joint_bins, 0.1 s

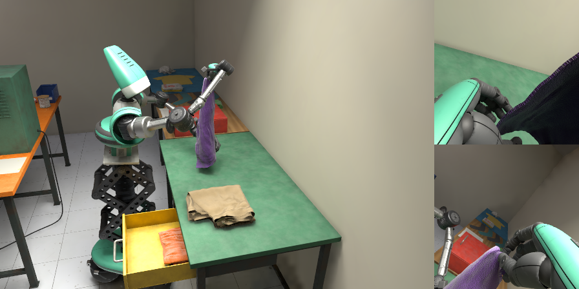R joints 112 36 -60 62 143 -87 -44, 484 -89 1364, -5 53 -85, -6 84 53, 0, tips 24 59 118, 21 73 125, 5 39 121, -13 56 122, -28 58 109. L joints 80 46 -102 103 130 5 20, 510 -35 927, -9 -92 -38, -100 10 0, 35, tips 15 -21 125, 21 -70 126, 4 -70 125, -13 -70 122, -28 -73 109. Torso joints 260. Base. Camera 72 -1836 1841, 23 87 -43, 97 -25 1

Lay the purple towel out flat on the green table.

128 128 128 128 128 128 128 0 128 128 128 128 128 128 128 128 128 128 128 128 128 128 128 128 128 128 128 128 128 128 69 128 127 128 128 129 128 128 129 128 128 129 128 128 129 128 128 128 128 128
